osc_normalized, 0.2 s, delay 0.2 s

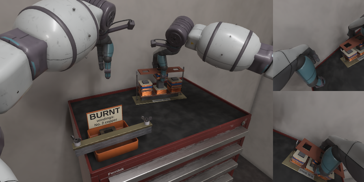R 1004 -23 122, 4 -1 -100, 100 -3 4, 51, tips 22 25 153, 30 96 155, 6 97 155. L 954 228 193, 3 0 -100, -100 1 -3, 68, tips 21 -14 153, 30 -102 155, 6 -103 155. Camera 235 292 455, 86 -23 -45, -25 -97 0

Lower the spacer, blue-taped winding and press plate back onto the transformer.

[-0.001, 0.003, -0.019, 0.000, 0.005, 0.019, 0.40, 0.000, 0.000, 0.000, 0.000, 0.000, 0.000, 0.000, 0.000, 0.000, 0.000, 0.000, 0.000, 0.000, 0.000, 0.000, -0.15, 0.000, 0.000, 0.000, 0.000, 0.000, 0.000, 0.000, 0.000, 0.000]
